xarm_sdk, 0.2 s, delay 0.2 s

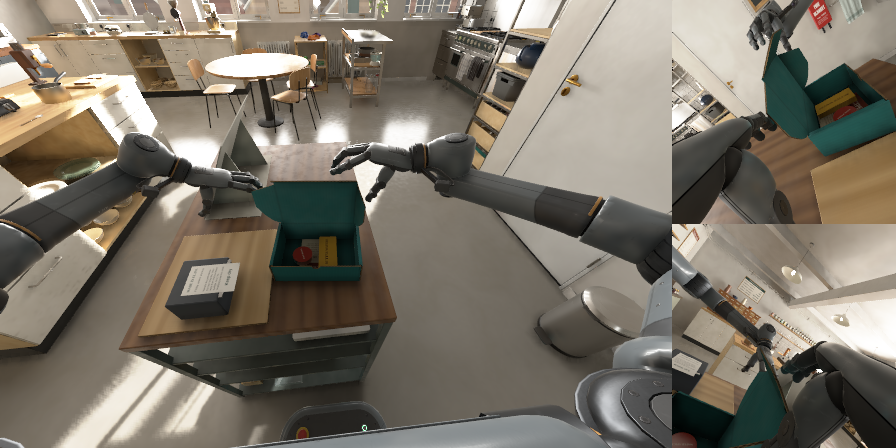R 563 -88 1095, 9 64 -76, 25 73 64, 96, tips 17 -9 123, 29 102 125, 6 103 125, -18 103 121. L 622 235 993, 2 -17 -99, -23 96 -17, 96, tips 17 37 106, 32 -130 106, 6 -131 107, -20 -130 104. Base. Camera 130 -7 1413, 69 -6 -72, -9 -100 0
right.set_servo_cartesian([563.5, -87.5, 1094.5, 140.2, -5.2, 165.7])
right.set_gripper_position(846)
right.move_thumb(16.9, -9.5, 122.9)
right.move_index(28.7, 102.2, 124.8)
right.move_middle(5.6, 103.1, 124.8)
right.move_ring(-17.6, 103.0, 121.4)
left.set_servo_cartesian([621.9, 234.8, 992.6, -170.2, -0.9, -166.6])
left.set_gripper_position(850)
left.move_thumb(16.9, 36.7, 106.5)
left.move_index(31.8, -130.0, 106.1)
left.move_middle(5.6, -130.8, 107.1)
left.move_ring(-20.5, -130.5, 103.8)
base.move(0.0, 0.0, 0.0)

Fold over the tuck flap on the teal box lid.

right.set_servo_cartesian([561.6, -88.3, 1095.4, 140.1, -5.2, 165.6])
right.set_gripper_position(845)
right.move_thumb(17.0, -9.7, 123.4)
right.move_index(28.3, 103.3, 124.7)
right.move_middle(5.6, 103.3, 124.8)
right.move_ring(-17.7, 103.2, 121.4)
left.set_servo_cartesian([621.8, 234.8, 992.7, -170.2, -0.9, -166.6])
left.move_thumb(17.0, 36.9, 106.4)
left.move_index(31.5, -129.5, 106.7)
left.move_ring(-20.5, -130.3, 104.0)
